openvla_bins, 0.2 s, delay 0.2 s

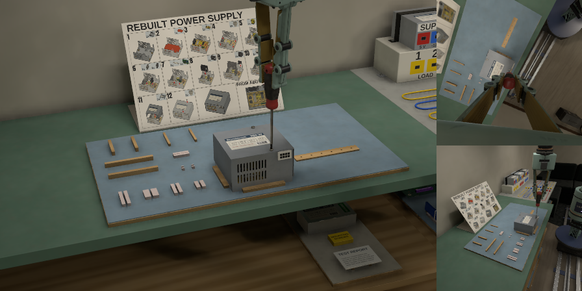R 116 -153 1446, 3 88 47, 57 37 -74, 30. Base. Camera 816, -3 -89 -46

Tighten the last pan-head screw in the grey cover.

128 123 125 127 124 126 31 128 128 128
